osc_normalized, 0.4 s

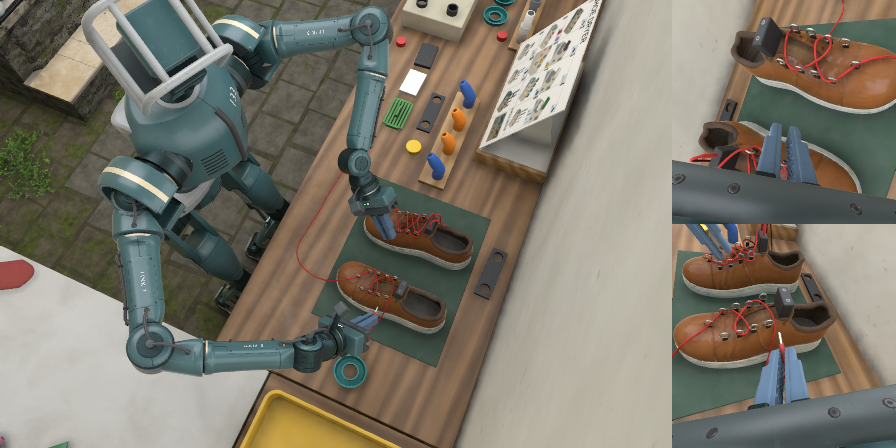R 575 -195 141, 37 73 -58, 90 -12 42, 5. L 526 25 129, 60 -32 -73, -79 -12 -60, 8. Base. Camera 676 -530 1392, -20 38 -90, 90 43 -2

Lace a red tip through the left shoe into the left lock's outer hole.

[0.027, 0.134, -0.124, 0.054, 0.011, 0.003, 1.00, 0.135, -0.395, 0.032, 0.199, -0.178, -0.282, 0.84, 0.000, 0.000, 0.000]
